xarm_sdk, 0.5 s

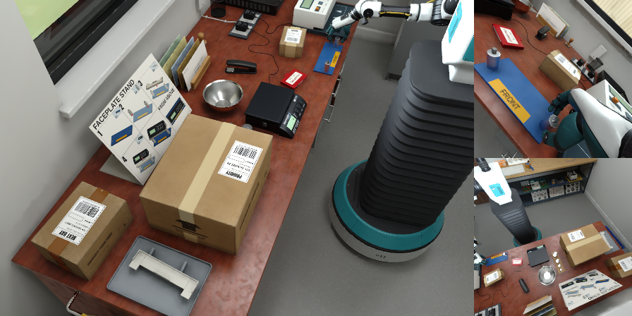R 426 -443 46, 1 1 -100, 99 15 1, 38, tips 16 20 124, 24 73 125, 7 73 125, -10 40 66, -22 39 60. Base. Camera 443 1312 1284, 17 -59 -79, -97 -26 -1
arm.set_servo_cartesian([425.9, -442.8, 46.1, 179.5, -0.3, 98.7])
arm.set_gripper_position(333)
arm.move_thumb(15.6, 20.5, 124.2)
arm.move_index(24.2, 73.2, 125.5)
arm.move_middle(6.6, 73.0, 125.0)
arm.move_ring(-10.0, 40.2, 65.9)
arm.move_little(-21.6, 38.8, 59.7)
base.move(0.0, 0.0, 0.0)

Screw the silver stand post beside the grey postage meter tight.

arm.set_servo_cartesian([425.8, -442.8, 46.1, 179.6, -0.3, 98.7])
arm.set_gripper_position(177)
arm.move_thumb(15.0, 28.4, 124.2)
arm.move_index(24.2, 61.6, 125.5)
arm.move_middle(6.6, 64.0, 125.1)
arm.move_ring(-10.0, 40.3, 65.9)
arm.move_little(-21.2, 39.3, 59.3)
